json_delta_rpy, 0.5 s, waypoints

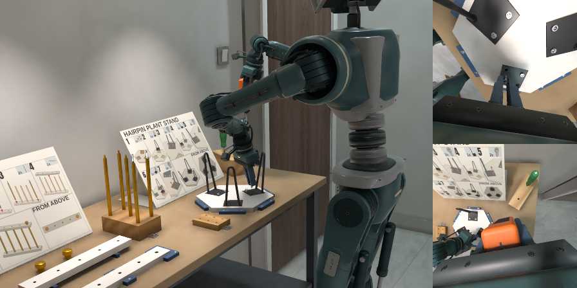R 545 -213 341, 30 7 -95, 27 -96 1, 42. L 405 -24 65, -12 -18 -98, 86 -51 -1, 10. Base. Camera -540 1491 647, 57 -79 -24, -82 -58 -4

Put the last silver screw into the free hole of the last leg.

{"right": {"position": {"x": -0.5, "y": 0.2, "z": 1.3}, "grip": 0.29}, "left": {"position": {"x": 0.7, "y": 1.4, "z": -16.6}, "rotation": {"roll": -0.2, "pitch": -0.7, "yaw": 0.4}, "grip": 0.00}, "base": {"forward": 0.0, "left": 0.2, "turn_left": 0.0}}
